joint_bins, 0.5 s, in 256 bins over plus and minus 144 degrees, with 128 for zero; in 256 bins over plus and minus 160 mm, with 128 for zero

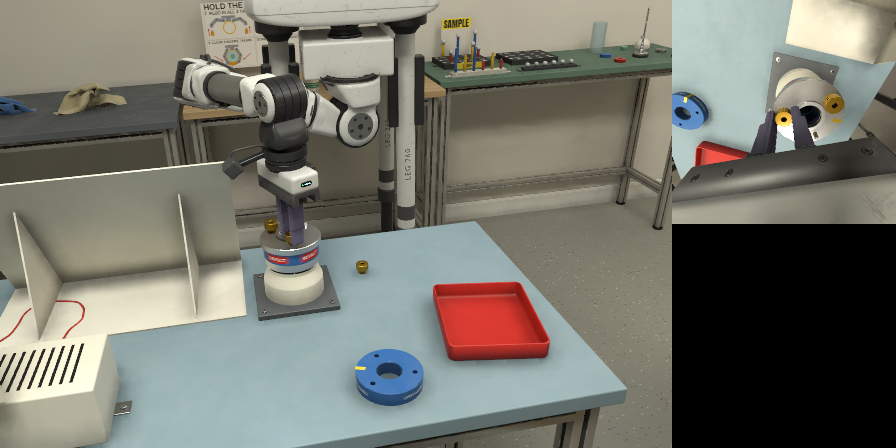R joints 74 111 -80 102 -67 95 92, 687 -155 140, -1 0 -100, -87 -49 1, 21. Torso joints 557. Base. Camera 1557 -156 588, -89 7 -45, 10 99 -4

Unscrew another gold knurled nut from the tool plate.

127 123 132 128 124 133 78 21 127 128 128 128
